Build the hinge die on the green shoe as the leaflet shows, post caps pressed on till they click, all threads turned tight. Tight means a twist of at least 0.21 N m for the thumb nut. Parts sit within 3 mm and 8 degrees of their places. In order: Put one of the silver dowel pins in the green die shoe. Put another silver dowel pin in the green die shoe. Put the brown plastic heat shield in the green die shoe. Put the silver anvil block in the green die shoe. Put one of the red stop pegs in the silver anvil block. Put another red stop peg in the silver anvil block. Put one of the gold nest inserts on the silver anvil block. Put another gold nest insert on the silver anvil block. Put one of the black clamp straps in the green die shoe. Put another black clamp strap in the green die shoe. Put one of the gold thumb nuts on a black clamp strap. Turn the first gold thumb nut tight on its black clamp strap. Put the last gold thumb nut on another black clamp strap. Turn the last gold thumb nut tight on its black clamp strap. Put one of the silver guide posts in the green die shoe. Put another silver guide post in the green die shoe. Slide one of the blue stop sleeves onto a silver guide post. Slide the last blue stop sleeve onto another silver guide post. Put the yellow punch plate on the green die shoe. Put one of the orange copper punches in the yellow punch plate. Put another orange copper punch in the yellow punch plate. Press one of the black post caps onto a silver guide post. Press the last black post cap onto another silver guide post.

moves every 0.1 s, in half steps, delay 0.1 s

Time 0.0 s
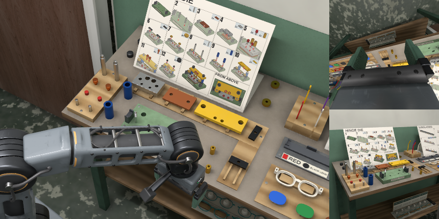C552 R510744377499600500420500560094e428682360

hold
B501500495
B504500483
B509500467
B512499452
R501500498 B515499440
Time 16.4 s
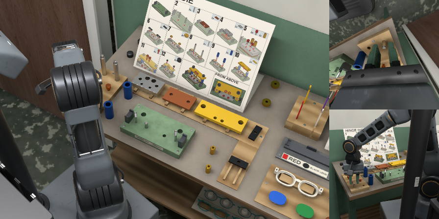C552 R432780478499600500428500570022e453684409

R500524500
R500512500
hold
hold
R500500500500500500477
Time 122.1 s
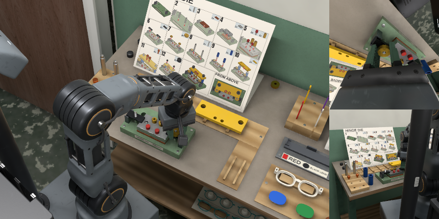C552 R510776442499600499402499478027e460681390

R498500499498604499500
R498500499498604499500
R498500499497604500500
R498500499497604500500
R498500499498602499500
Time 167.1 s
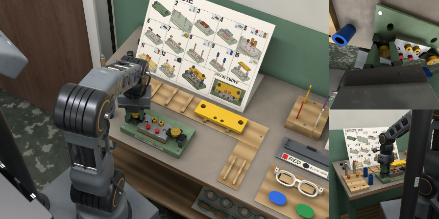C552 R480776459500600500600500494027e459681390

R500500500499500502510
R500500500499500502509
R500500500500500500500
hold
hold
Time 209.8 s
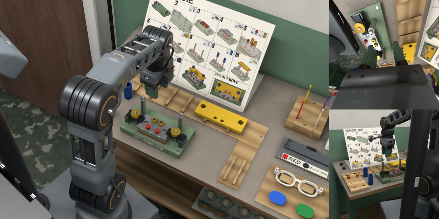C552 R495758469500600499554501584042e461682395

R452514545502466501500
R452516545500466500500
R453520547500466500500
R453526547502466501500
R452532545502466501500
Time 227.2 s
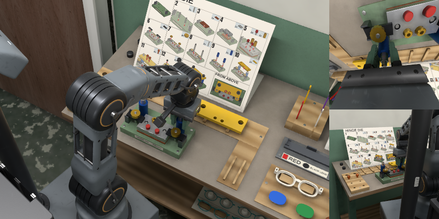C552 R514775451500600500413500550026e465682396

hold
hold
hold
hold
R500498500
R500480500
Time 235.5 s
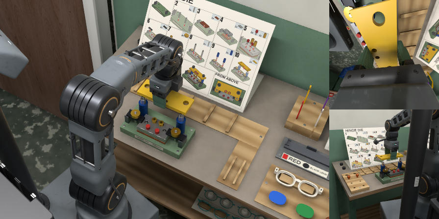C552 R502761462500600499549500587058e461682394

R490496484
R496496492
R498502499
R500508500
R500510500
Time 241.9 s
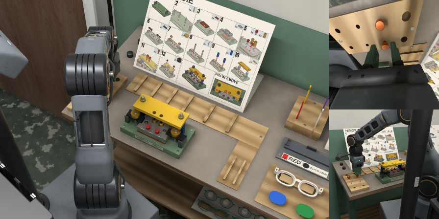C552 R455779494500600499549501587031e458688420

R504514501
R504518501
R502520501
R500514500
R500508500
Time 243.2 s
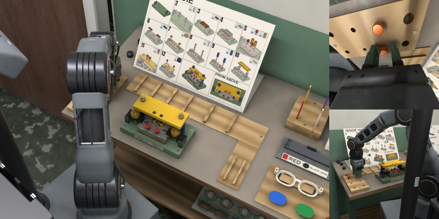C552 R456784494500600499549501587027e458689423

hold
hold
hold
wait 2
R501480498
R501458498
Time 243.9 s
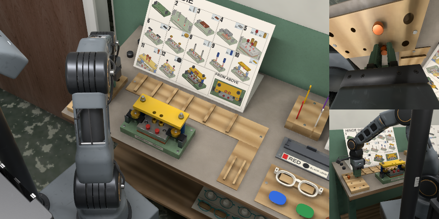C552 R456784494500600499549501587016e458689423

R508436491
R518426481
R535422464
R550428450
R561440436
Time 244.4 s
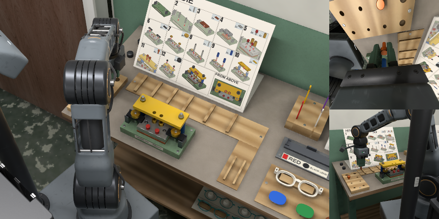C552 R462766488500600500549500587016e459685412

R566452430
R570464426
R573474425
R575484422
R574494424
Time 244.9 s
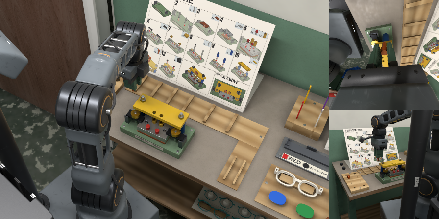C552 R480755469499600500549500587016e459681392

R564508433
R551520449
R533526467
R516524484
R507516495
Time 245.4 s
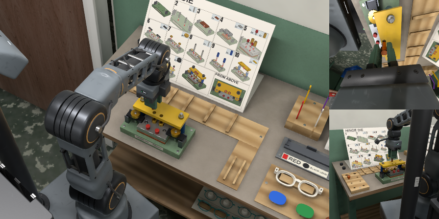C552 R494758455499600499549501587016e456682384

hold
hold
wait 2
R500504500
R500508500
R500510500
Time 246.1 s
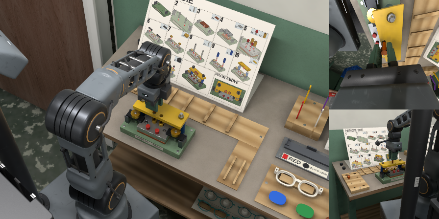C552 R494760455500600499549501587016e457682385

R500510500
R500510500
R500508500
R500508500
R500510500
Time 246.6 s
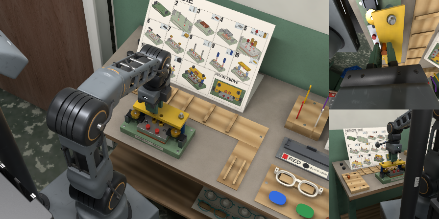C552 R494763455500600499549501587016e457682386

R500510500
R500508500
R500508500
R500510500
R500510500
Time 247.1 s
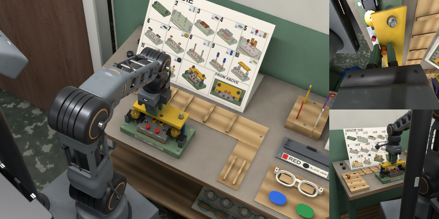C552 R494765455500600499549501587016e458681387

R500510500
R500510500
R500506500
R500502500
hold
hold
R500500500
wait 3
R500500500500500500510
R500500500500500500509
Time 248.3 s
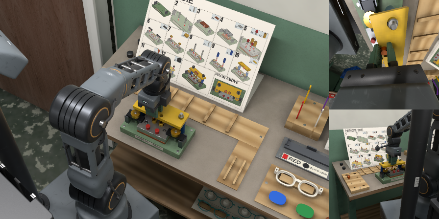C552 R494768455500600499549501587016e458681388

hold
hold
hold
hold
R500494500
R500478500
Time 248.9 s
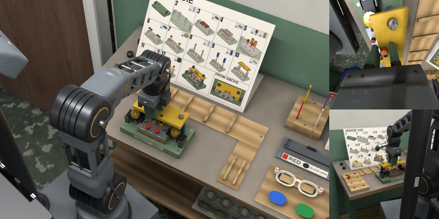C552 R494768455500600499549501587025e458681388

R491464508
R472458524
R453460544500500500506
R437474560
R428490567
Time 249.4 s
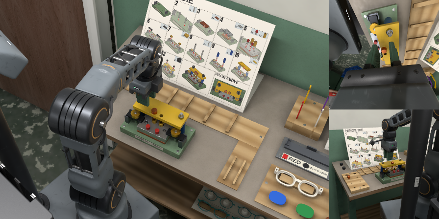C552 R487758462500600499549501587025e458681386

R423502571
R423510571
R425516571
R427522569
R425528568
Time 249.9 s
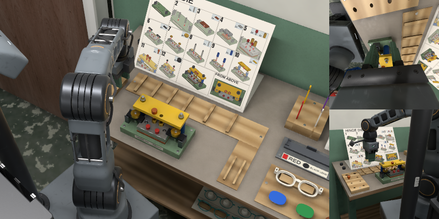C552 R468759479501600499549501587031e460682399

R426536566
R430544564
R438550558
R453554544
R470550530
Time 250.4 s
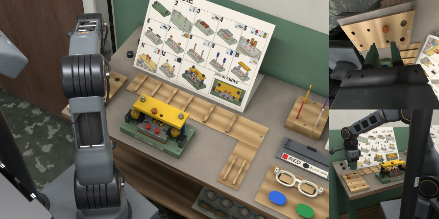C552 R447771497501600499549501587031e456687418

R484540516
R495528506
hold
R500504500
hold
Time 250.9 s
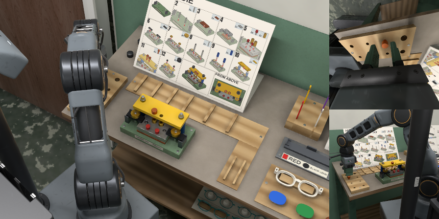C552 R444778500500600499549501587031e454690425

hold
R502510501
R503522503
R504526501
R503520500
R500514500
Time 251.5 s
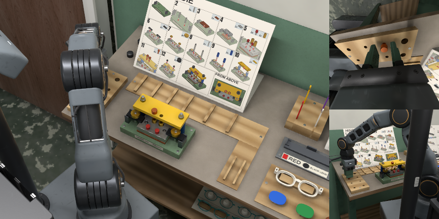C552 R445783500500600499549501587031e454691427

R500510500
R500504500
hold
R500498500500500500469
hold
hold
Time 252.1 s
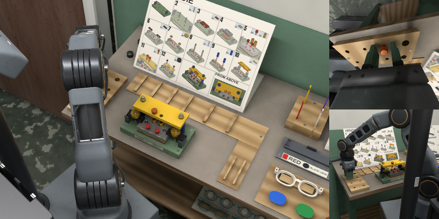C552 R445784500500600499549501587031e454692428

hold
hold
hold
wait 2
R500482500
R501460498
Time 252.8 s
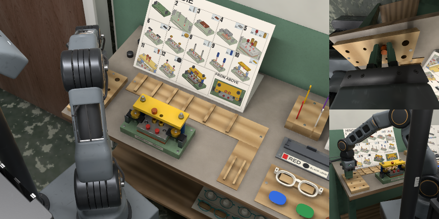C552 R445784500500600499549501587016e454692428

R508440494
R517428486
R533424470
R550426456
R562436445
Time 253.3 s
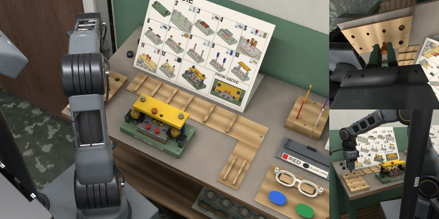C552 R447770498500600499549500587016e456687418

R567448439
R572460435
R574466434
R576474431
R576480431
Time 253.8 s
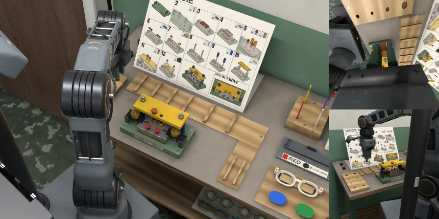C552 R467754481500600500549501587016e460682399

R579488430
R579494431
R579502431
R578512432
R564524442
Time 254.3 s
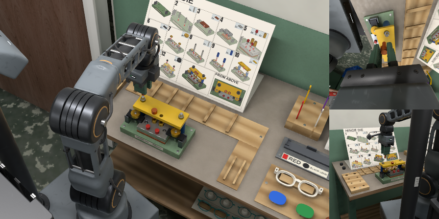C552 R488751462499600500549501587016e457682386

R549532457
R529532475
R513528487
R505516497500500497500
hold
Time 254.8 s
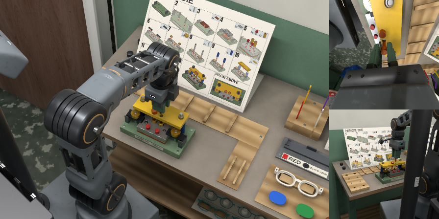C552 R499759452500600499549501587016e456682385

hold
R500500500
R500504500
R500508497
R500508497
R500508500
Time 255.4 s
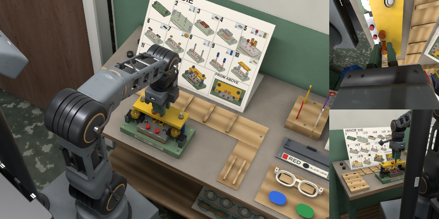C552 R500760452501600499549501587016e456682385

R500510500
R500510500
R500510500
R500510500
R500510500
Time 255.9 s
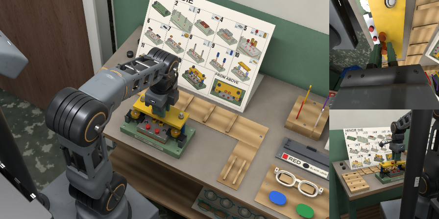C552 R499763452501600499549500587016e457682386

R500508500
R502508501
R500510500
R500510500
R500510500
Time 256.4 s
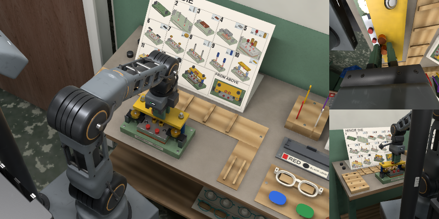C552 R500766452501600499549500587016e457681387

R500510500
R500510500
hold
hold
R500500500
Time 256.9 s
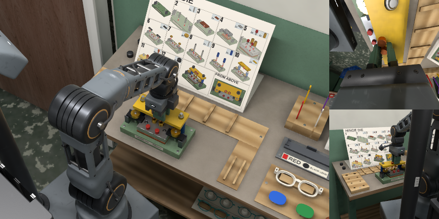C552 R499767452501600499549500587016e458681388

hold
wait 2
R500500500500500500510
R500500500500500500509
hold
hold
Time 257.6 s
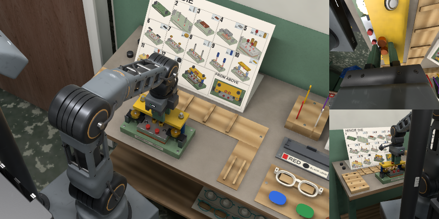C552 R499767452501600499549500587026e458681388

hold
R500486500
R497468503
R485460524
R472460552498500499512
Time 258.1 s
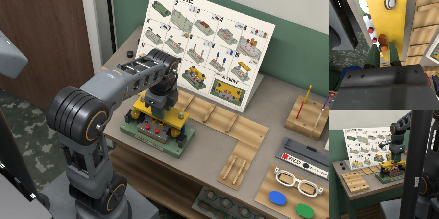C552 R499763453501600499549500587025e457681386

R458472575497500497500
R452486588497500497500
R449496595498500496500
R448504600
R449510598500500497500
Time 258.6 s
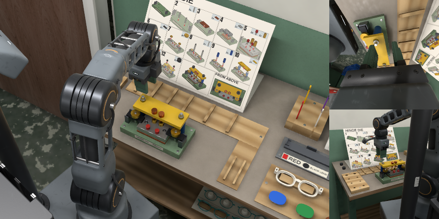C552 R488758472504600497549501587037e461682397

R452514598498500496500
R453518599
R455522601500500497500
R458528600498500496500
R462532599
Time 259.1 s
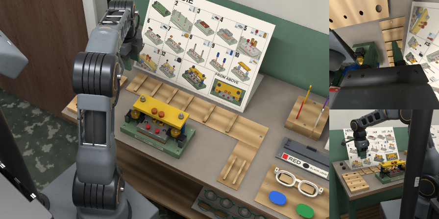C552 R475761499507600495549501587037e462688421

R466536600500500497500
R472540599500500497500
R480550598498500496500
R493558593
R507560576500500497500
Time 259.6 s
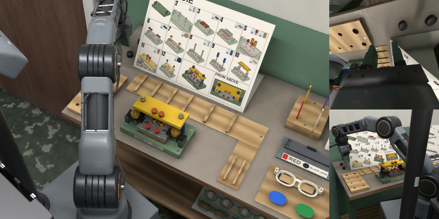C552 R466773528511599492550501587037e459706446

R519556555
R524544533
R524532518
R515516507
R506506502
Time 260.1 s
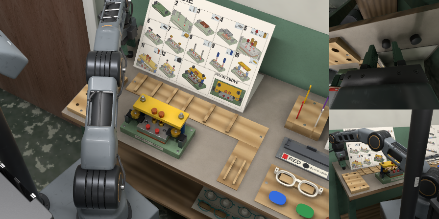C552 R470785539512599492550501587037e461724459

hold
hold
R503510503
R505520504
R504526501
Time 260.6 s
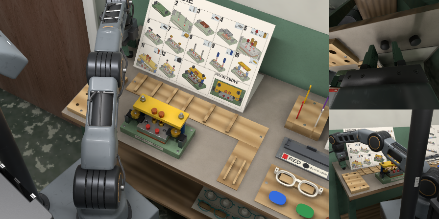C552 R471787540512599492550501587037e461725459

R503524500
R500516500
R500510500
R500504500
hold
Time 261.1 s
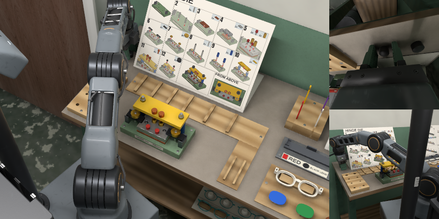C552 R471791540512599492550501587037e461727460

R500500500500500500463
hold
hold
hold
hold
hold
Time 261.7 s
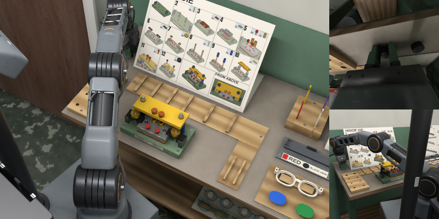C552 R471791540512599492550501587023e461727460

hold
hold
R494482498
R485462493
R477444481
R472432468
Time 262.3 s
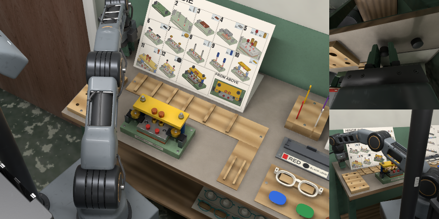C552 R469786539512599492550501587022e461725459

R476424451
R484422435
R499428421
R508436413
R517446408
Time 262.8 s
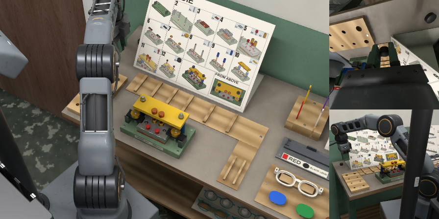C552 R465766522512599493550500587022e459704444

R524452403
R528462401
R532470402
R537476400
R539484400
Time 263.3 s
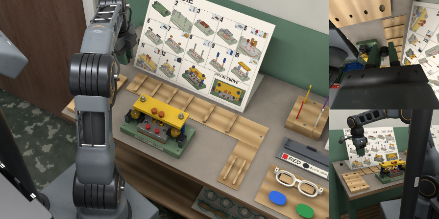C552 R472756496512599493550500587022e460688419

R542494400
R545504402
R540516418
R529526438
R518528463
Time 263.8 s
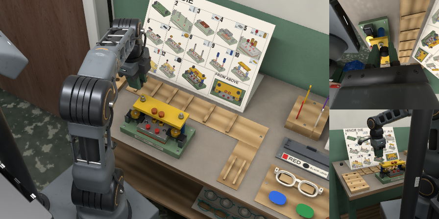C552 R483757471512599493550500587022e460682397

R510526482
R505516494
hold
R500500500
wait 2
R500502500
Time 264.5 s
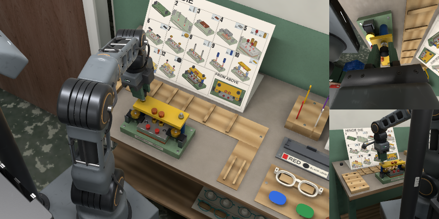C552 R485761468512599492550501587022e460682394

R498506499
R498508499
R500510500
R502510501
R502510501
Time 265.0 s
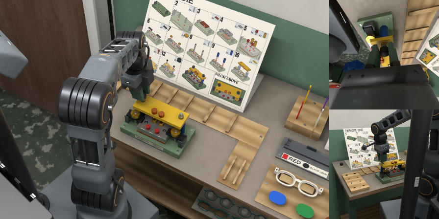C552 R485763468512599492550501587023e460682395

R500510500
R500510500
hold
R500500500
hold
hold
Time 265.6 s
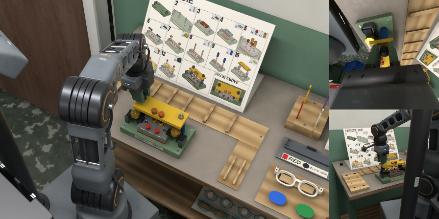C552 R485765468512599492550501587022e460682396

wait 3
R500504500
R500506500
R500508500
R500512500
R500514500
R500516500
R500516500
hold
R500510500
R500506500
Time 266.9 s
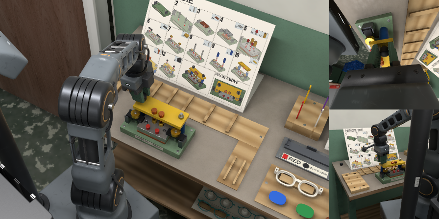C552 R485765468512599492550500587023e460682396

R500500500
R500496500
hold
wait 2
R500500500
R500504500500500500510
